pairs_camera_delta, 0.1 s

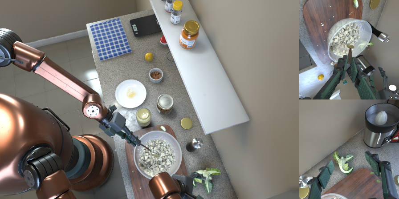R 210 378 789, 63 37 68, -15 92 -36, 92. L -67 194 885, 58 63 52, 79 -27 -56, 12. Camera 1156, 1 -36 -93

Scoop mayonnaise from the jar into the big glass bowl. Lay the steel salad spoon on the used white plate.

L: position x=+0 y=+0 z=+0 rotation rx=+0.0 ry=+0.1 rz=+0.0 grip=-12
